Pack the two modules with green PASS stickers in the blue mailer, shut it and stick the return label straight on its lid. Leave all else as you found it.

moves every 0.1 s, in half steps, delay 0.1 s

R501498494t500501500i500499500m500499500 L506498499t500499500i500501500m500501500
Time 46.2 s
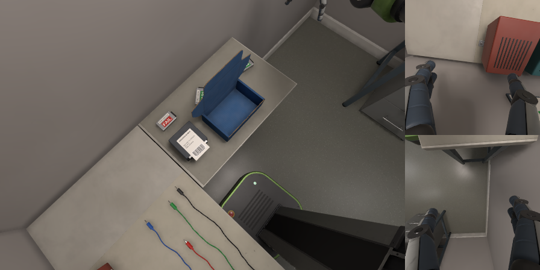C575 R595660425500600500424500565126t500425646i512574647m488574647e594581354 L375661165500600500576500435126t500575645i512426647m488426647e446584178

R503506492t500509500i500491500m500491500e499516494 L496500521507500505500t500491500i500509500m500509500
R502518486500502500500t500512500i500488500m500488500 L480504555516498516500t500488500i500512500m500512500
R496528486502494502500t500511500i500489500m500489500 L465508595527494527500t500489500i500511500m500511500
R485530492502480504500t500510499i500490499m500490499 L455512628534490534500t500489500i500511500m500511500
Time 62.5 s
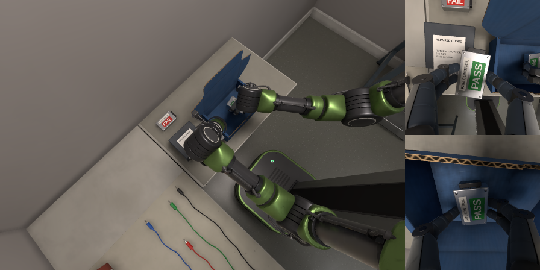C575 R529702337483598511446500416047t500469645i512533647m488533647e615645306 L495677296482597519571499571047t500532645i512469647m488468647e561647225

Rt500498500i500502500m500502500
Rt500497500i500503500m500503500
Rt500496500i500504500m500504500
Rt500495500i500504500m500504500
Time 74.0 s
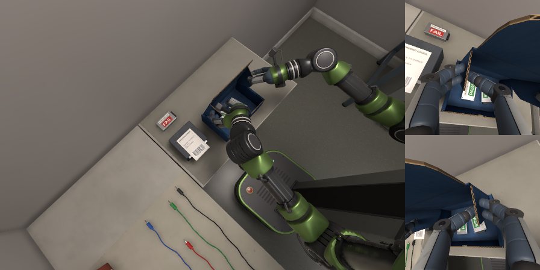C575 R537668347432567530565537567003t500502641i512519647m488525645e656646292 L507668315454569556555472579001t500496641i512480647m488475645e580646207

R535548472537496542500m500499500 L532548468537502542500t500498499i500513496
R529550476537498538500 L527548471533500538500
R524544481532498532500 L521544475528500535500
R518538486525500525500 L514536482521500528500i500512497
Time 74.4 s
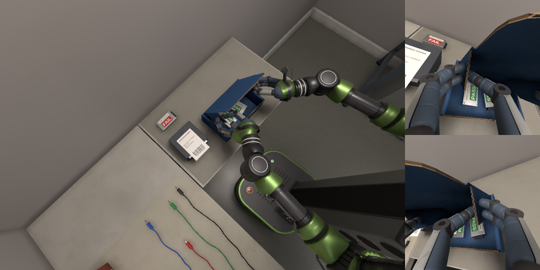C575 R542674342417542538554537576003t500502642i512519647m488524645e666642285 L512674311442544569563470572002t500496641i512480647m488475645e589642196

R511526491518500518500 L511526489517500520500t500499499i500507498
R505516493t500504498i500488496m500499500 L505516493t500499500i500501500
R502510496t500505498 Lt500501500i500498500m500499500
Ri500488497 Lt500503500i500497500m500497500
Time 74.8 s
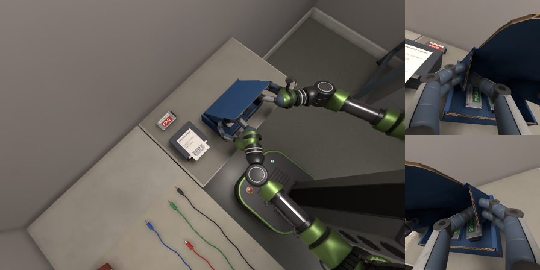C575 R544678341414527542550534580002t500502642i512519647m488524645e667641284 L513678308437529572566471569002t500496641i512480647m488475645e590641194

Lt500504500i500496500m500496500
Lt500512502i500493500m500492501
Lt500521503i500494499m500491501
Ri500488496 Lt500520503i500496499m500492501
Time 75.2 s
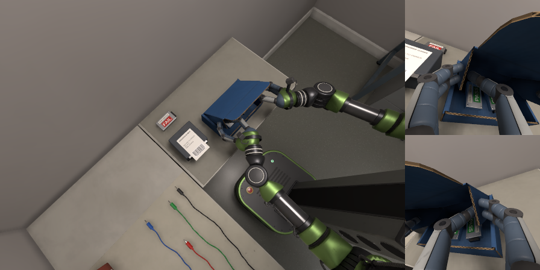C575 R544678341413526543549534580002t500503642i512519647m488525645e667641284 L514678308437528573566471569012t500501641i512475647m488470645e590641194

Lt500514503i500501500m500494501
Lt500507501i500504500m500499500
Rt500506497i500488496m500498500 Lt500504501i500506500m500504500
Li500506500m500507500
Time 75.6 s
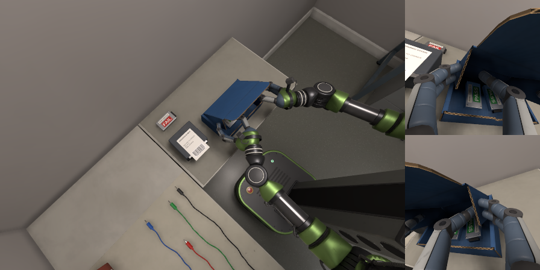C575 R544678341413526543549534580002t500503642i512518647m488525645e667641284 L514679308437528573567471569037t500521645i512472647m488462647e590641194

Li500506499m500508500
Li500506499m500507500
Li500506499m500507500
Li500506499m500506500
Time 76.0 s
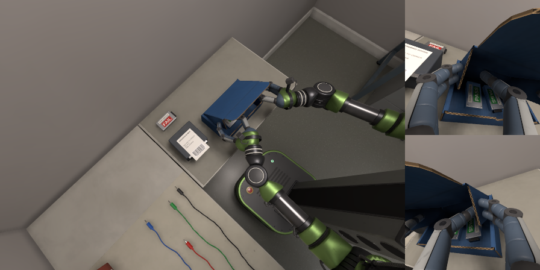C575 R544678341413526543549534580002t500503642i512518647m488525645e667641284 L513679308437528573566471569034t500523645i512475647m488468647e590641194

Lm500505500
Li500505499m500504499
L509492493m500504499
L525476477
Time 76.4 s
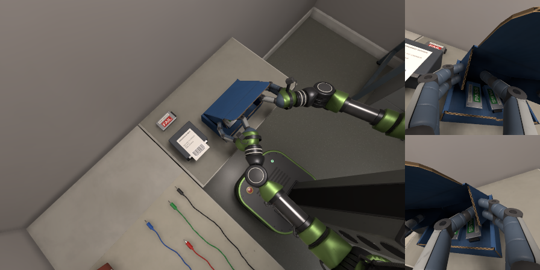C575 R544678341413526543550534580002t500503642i512518647m488525645e667641284 L513679308437528573566471569031t500523645i512477647m488472647e590641194

L544464460497502504500
L556460451489506511500m500502500
L564460448477512525500
L568460449460520539500i500501500m500501500
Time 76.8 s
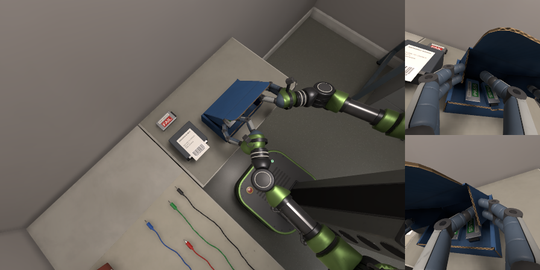C575 R544678341413526543550534580002t500503642i512518647m488525645e667641284 L519674304438529573568474569029t500523645i512479646m488474646e595638188

L565456456448528553500i500498500
Rt500507496 L556450465439534562500m500501500
L545446476436536566500m500503500
L533446490434536570500i500498500
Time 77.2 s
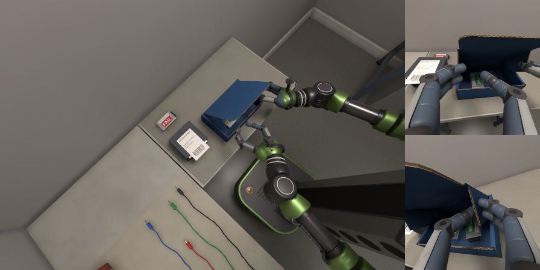C575 R544678341413526543549534580002t500503642i512518647m488525646e667641284 L530667297440531574579508561029t500523645i512480646m488475647e600632177

L525448505432534571500
L516452518432530573500
L514456531435526576500
L513458543437522578500
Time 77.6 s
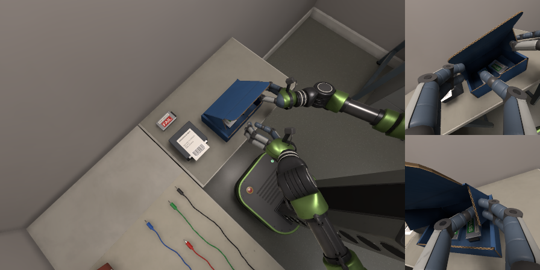C575 R544678341413526543549534580001t500503642i512518647m488525646e667641284 L536660297443536574576556532028t500523645i512478646m488478646e590632172

L518460552439518578500
L525462559442514573500
L527466557449510563500
L526472549460506549500
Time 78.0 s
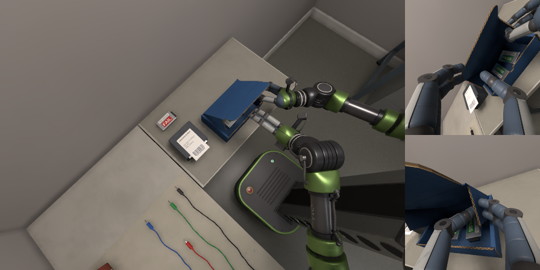C575 R544678341413526543550534580001t500503642i512518647m488525646e667641284 L539654304436535569547588498028t500523645i512478646m488478646e570640183

Rm500499500 L520480536470504536500
L513488521
hold
hold
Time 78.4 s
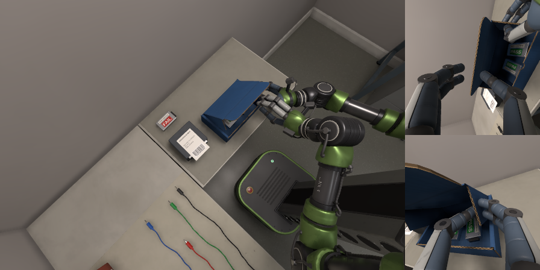C575 R544678341413526543550534580001t500503642i512518647m488525646e668641284 L542650311431532564525595479028t500523645i512478646m488478646e565645199

hold
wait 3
L498502498
hold
hold
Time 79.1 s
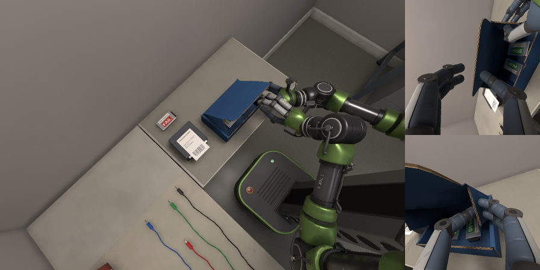C575 R544678341413526543549534580001t500503642i512518647m488525646e667641284 L542650311430532564524595478028t500523645i512478646m488478646e565646200

hold
L487502508
L476506515t500496500i500503500m500504500
L467518524t500495500i500504500m500505500
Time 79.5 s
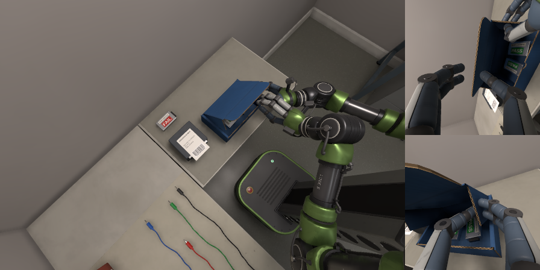C575 R544678341413526543550534580001t500503642i512518647m488525646e667641284 L541650312430532564524595478028t500523645i512478646m488478646e565646200

L467530526
L467538528t500495500i500504500m500505500
L469538526t500495500i500504500m500505500
L478528519t500495500i500504500m500505500
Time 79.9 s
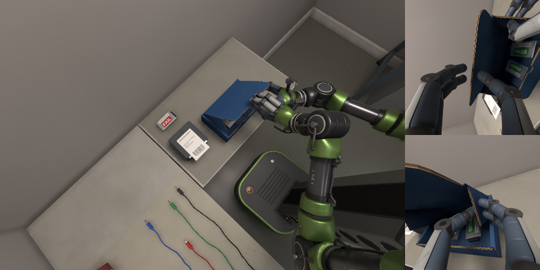C575 R544678341413526543550534580001t500503642i512518647m488525646e667641284 L536655316430532564524595478017t500517645i512482646m488483647e567646202

Lt500495500i500504500m500505500
Lt500495500i500504500m500505500
Rt500505497i500491497 Lt500495500i500504500m500505500
Rt500502499i500497499m500499500 Lt500495500i500504500m500505500
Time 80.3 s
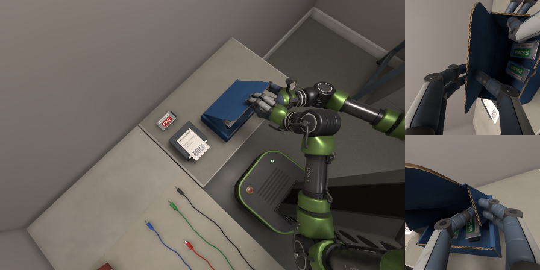C575 R544678341413526543550534580001t500503642i512518647m488525646e667641284 L534658318430532564524595478006t500511646i512487646m488489647e568646203

Rt500499500i500501500m500501500 Lt500501500i500504500m500505500
Rt500498500i500502500m500502500 Lt500501500i500504501m500501500
Rt500496500i500503500m500504500 Li500504500m500500499
Rt500495500i500504500m500504500 Li500505500
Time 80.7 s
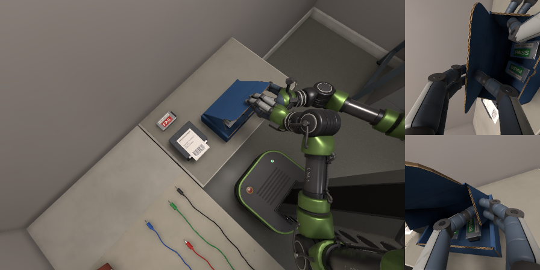C575 R544678341413526542549534580005t500502642i512521648m488527646e667641284 L534657318430532564524595478003t500511646i512490647m488491647e568646203

Rt500481502i500507499m500509500 Lt500497499i500502499m500504499
Rt500480503m500510501 Lt500493497i500504498m500508498
Rt500483503i500502499m500506501 Lt500489495i500507496m500510497
Rt500490502i500497500m500499501 Lt500489495i500508496m500509496
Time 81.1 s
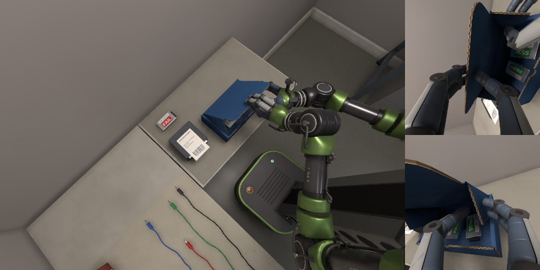C575 R544679340413526542549534580031t500484644i512527647m488536646e667641284 L534658318430532564524595478001t500510645i512492647m488492647e568646203

Ri500495500m500495500 Lm500509496
Rm500493500
Rm500493500
Rm500492500
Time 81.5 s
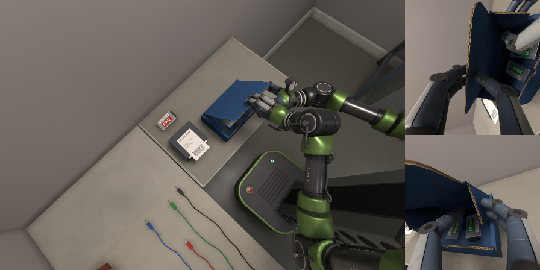C575 R544679341413526542549534580033t500478645i512523647m488532647e667641284 L534658318430532564524595478000t500509645i512492646m488493647e568646203

Rm500493500
Rm500493500
R503496496m500493499 L502500498
R520482483m500493499 L505504495502500502500
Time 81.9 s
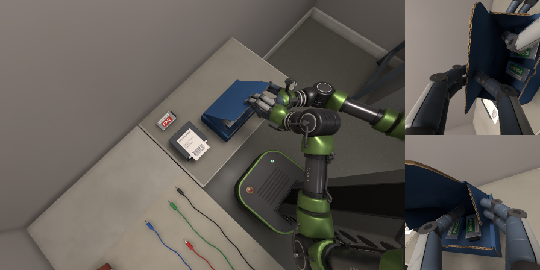C575 R544679341413526542549534580030t500477645i512522647m488527647e667641284 L534658318430532564524595478000t500509645i512492646m488493647e568646203

R537468473m500493499 L509510491505502505500
R553468471507506493500m500493499 L511514489507502507500
R562478480516512486500 L513516488507500509500
R570494499533520476500 L509510491507500507500
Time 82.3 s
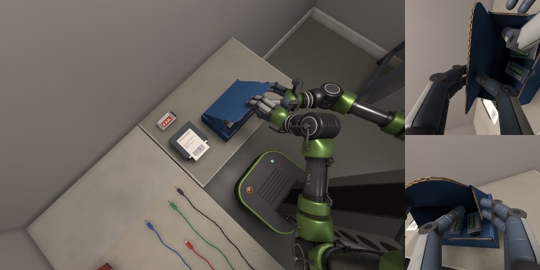C575 R550675337414527544551531580028t500477645i512522647m488523647e672639281 L535659317430529565521596480000t500509645i512492646m488493647e567646201

R575504521550528468500m500499499 L505506495
R572502546566530466500m500501500
R558492565580528466500m500502500
R530484579589520469500
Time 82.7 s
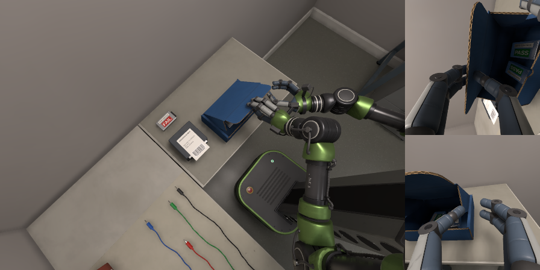C575 R561675341426526562565500576027t500477645i512522647m488520646e682633277 L535660317429526566519597483000t500509645i512492646m488493647e567646199

R496482585591508471500
R456488588591492471500
R426494590589478467500t500498500i500501500m500502500
R402502589582464466500
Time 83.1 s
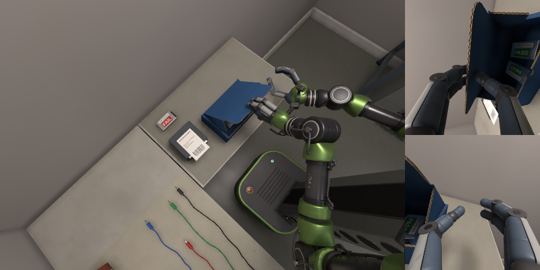C575 R560672355430502572563454562028t500477645i512522647m488522646e678635276 L535660317429526566519597483000t500509645i512492646m488493647e567645199

R389506584576454463500t500496500i500504500m500504500
R388508576570444461500t500496500i500504500m500504500
R391508566564438462500t500496500i500504500m500504500
R399506551560432460500t500495500i500505500m500506500 Lt500491496m500510495
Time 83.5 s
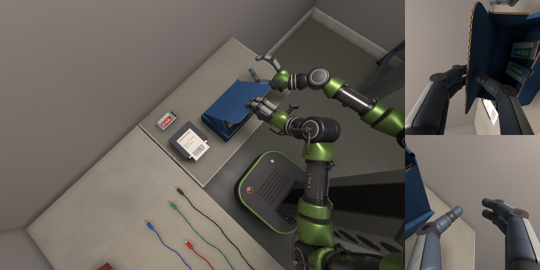C575 R542673368414490550536420547035t500473646i512526647m488525646e658644286 L535660317429526566519597483000t500509645i512492646m488493647e567646199

R410504537554430461500m500504500
R422502520551426459500t500494500i500507500m500507500
R432500506548424460500t500496500i500504500m500504500
R440500491546422460500t500493500i500507500m500507500
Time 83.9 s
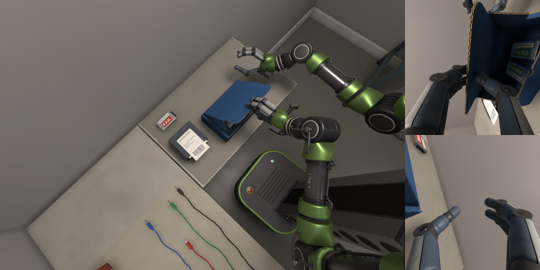C575 R527674372401500511503404527047t500468646i512531647m488531646e640648303 L535660317429526566519597482000t500509645i512492646m488493646e567645199

R447498478543420458500t500496500i500503500m500503500
R453498463543420458500t500492500i500508500m500508500
R456498451541420459500t500497500i500504500m500504500
R456500439541420459500t500492500i500508500m500508500
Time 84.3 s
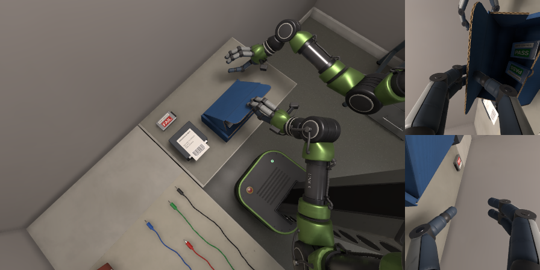C575 R518675368408524471475403497060t500461646i512537647m488538646e626646319 L535660317429526566519597482000t500509645i512492646m488493646e567645199

R455504429543422458500t500497500i500504500m500504500
R454508417548422460500t500492500i500508500m500508500
R451512409550424462500t500494500
R450518407550430466500m500505500
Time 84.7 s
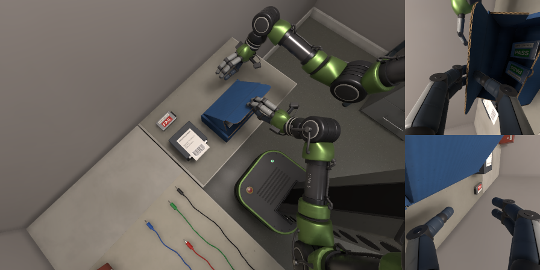C575 R512677356435553445464415461073t500454646i512544647m488544647e611641327 L535660317429526566519597482000t500509645i512492646m488493646e567645199

R453524411547438472500
R465526424540452479500
R479528440531464486500i500501500
R497532456
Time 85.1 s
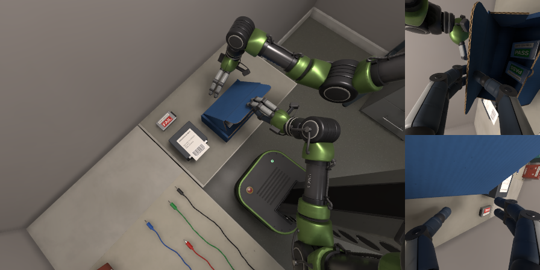C575 R505681343464575445471434431079t500451646i512547647m488548646e599636324 L535660317429526566519597483000t500509645i512492646m488493646e567645199

R510534469
R514526480
R511514489
R505504495500500500500
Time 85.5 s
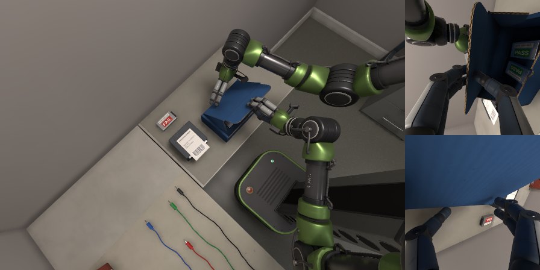C575 R506686338469579447474439425079t500451646i512548647m488548646e598637321 L535660317429526566519597483000t500509645i512492646m488493646e567645199

hold
hold
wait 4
R504498498 L507510495512498513500t500485493i500513494m500516492
R505498495 L509520491523498525500t500477487i500519490m500522488
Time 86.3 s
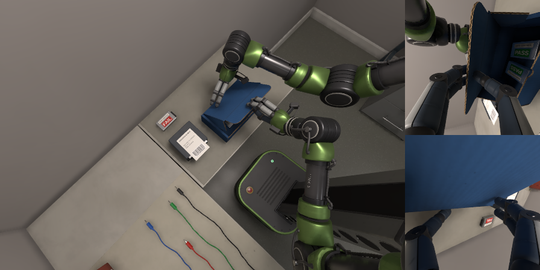C575 R506687337469579447474439425079t500451646i512548647m488548646e599637321 L535660317429526566519597483000t500509645i512493646m488493646e567645199

R505498495498502498500 L513530488532500534500t500476486i500520489m500523487
R505498495498504498500 L513536488535502538500m500524487
R505498495496504498500 L509540491535502536500
R505498495496504498500 L505544495532502534500t500478488i500521489m500524486
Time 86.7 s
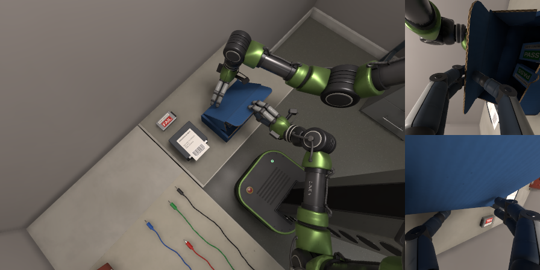C575 R507686337469578447473439426080t500450646i512548647m488548646e599637321 L537664315426502567501600499000t500507644i512492646m488493646e564644194

L502546500528502531500
L497548504523502527500
Rt500503500 L491546509521500522500t500482491i500524488m500527485
L488544514516500516500t500481488i500523488m500525488
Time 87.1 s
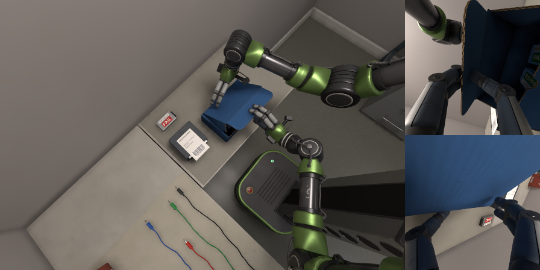C575 R507686337468578446472438427082t500448645i512548647m488548646e599637321 L538669315428479566484598514000t500502641i512490647m488490647e562644193

Rt500505500 L484540516511500511500
L484536516t500486492i500518492m500519492
R507502495500500496500t500506500 L489532511t500494497i500506498m500507498
R505502495502500498500 L495532507495500495500t500499499i500499500m500499500
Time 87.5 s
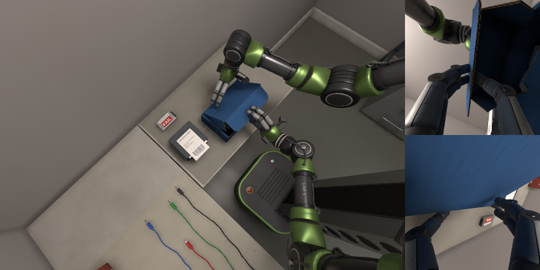C575 R506686337468578446473438427082t500449645i512548647m488548646e599637321 L536675316430470564478595521000t500505643i512490647m488490647e563645197

R505502495502498498500t500505500 L496528502486500486500t500500498i500497500m500498500
Rt500505500 L498522502477500475500t500497498i500501500m500501500
R505500495502498500500 L498514500466500466500t500499498i500502499m500502499
R507500495502498500500 L500512500458500457500t500505500i500498499m500498499
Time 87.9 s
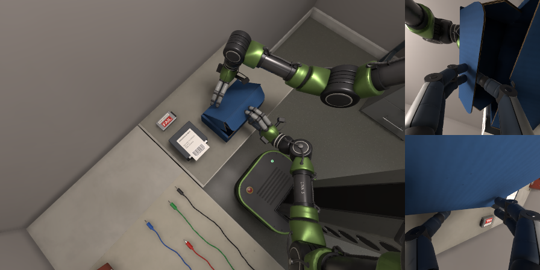C575 R507686337469579447474439425080t500450645i512548647m488548646e599637320 L535679317428480566485598514007t500507643i512483648m488483648e564645198

R507500495504498500500 L502510498452500449500t500512501i500496498m500496498
R505502495504496500500t500505501 L504510498449500444500t500514502i500498498
R505502493506496499500 L506510497447502442500t500513501i500501498m500501497
R507502493506494499500 L509508495449502444500t500509501i500504498m500504498
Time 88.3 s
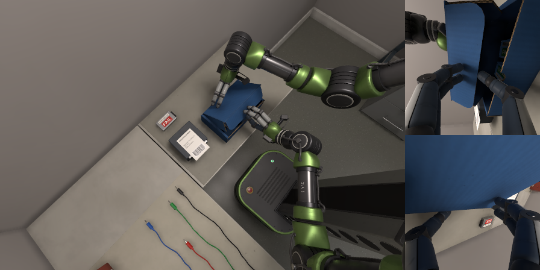C575 R507686337469580448476440423079t500451645i512548647m488548646e600637320 L535681316427515566511599490028t500520645i512475647m488475647e565645196

L510504497463502458500t500499500i500503499
R505500495502498500500 L508502499479502474500t500489498i500508499m500506499
Lt500480494i500513497m500512497
Lt500476490i500518495m500516495
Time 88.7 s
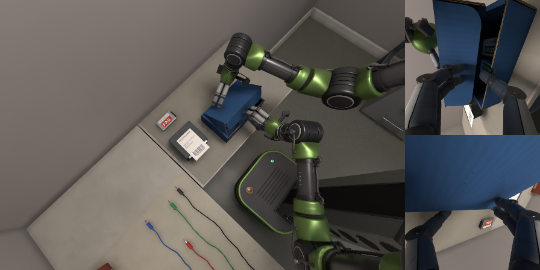C575 R507687336470581449478442421079t500452646i512548647m488548646e600638319 L537682316434542562531591472022t500519644i512479645m488481645e568646200

Rt500503500 Lt500507502i500498502m500497502
Lt500514505i500492504m500490504
Li500487505m500486505
Rt500502500 Li500489504m500488503
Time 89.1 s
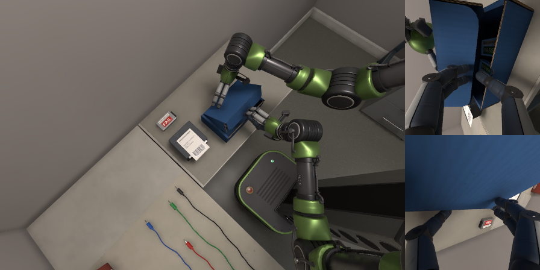C575 R507686336470581449477442422079t500452646i512548647m488548646e600638319 L537682316434544561532590471016t500518644i512484645m488485645e568646200

Li500491503m500490503
Li500492502m500492502
Rt500501500
hold
Li500496501m500497501
